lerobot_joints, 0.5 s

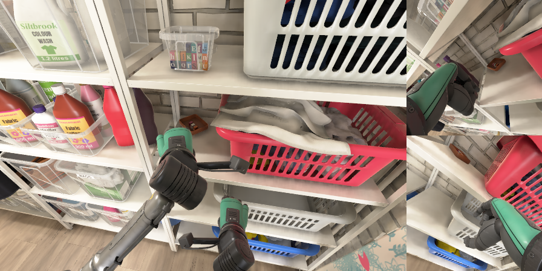R joints -3 12 -47 114 -41 -63 56, 400 3 812, 34 2 -94, 94 0 34, 36, tips 14 12 124, 15 82 125, 6 44 74, -10 40 66, -22 39 60. L joints 15 16 -38 138 -35 -99 45, 436 130 1027, 43 17 -89, -83 -31 -46, 0, tips 21 -44 80, 17 -48 125, 6 -44 75, -10 -40 66, -22 -38 60. Torso joints 299. Camera 117 16 1364, 76 15 -64, 18 -98 -1
{"right_j1.pos": -2.6, "right_j2.pos": 12.0, "right_j3.pos": -47.0, "right_j4.pos": 113.7, "right_j5.pos": -40.9, "right_j6.pos": -62.6, "right_j7.pos": 55.8, "right_grip.pos": 37, "right_thumb_x.pos": 14.5, "right_thumb_y.pos": 12.1, "right_thumb_z.pos": 124.1, "right_index_x.pos": 14.7, "right_index_y.pos": 81.6, "right_index_z.pos": 125.5, "right_middle_x.pos": 6.0, "right_middle_y.pos": 43.7, "right_middle_z.pos": 74.3, "right_ring_x.pos": -10.1, "right_ring_y.pos": 40.0, "right_ring_z.pos": 65.9, "right_little_x.pos": -21.6, "right_little_y.pos": 39.2, "right_little_z.pos": 59.7, "left_j1.pos": 15.1, "left_j2.pos": 15.9, "left_j3.pos": -37.9, "left_j4.pos": 138.3, "left_j5.pos": -35.3, "left_j6.pos": -99.0, "left_j7.pos": 44.7, "left_grip.pos": 0, "left_thumb_x.pos": 21.3, "left_thumb_y.pos": -44.3, "left_thumb_z.pos": 80.1, "left_index_x.pos": 17.2, "left_index_y.pos": -47.9, "left_index_z.pos": 124.5, "left_middle_x.pos": 6.1, "left_middle_y.pos": -43.8, "left_middle_z.pos": 74.5, "left_ring_x.pos": -10.1, "left_ring_y.pos": -40.1, "left_ring_z.pos": 66.1, "left_little_x.pos": -22.2, "left_little_y.pos": -38.4, "left_little_z.pos": 59.5, "t1.pos": 298.6}

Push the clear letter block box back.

{"done": true}
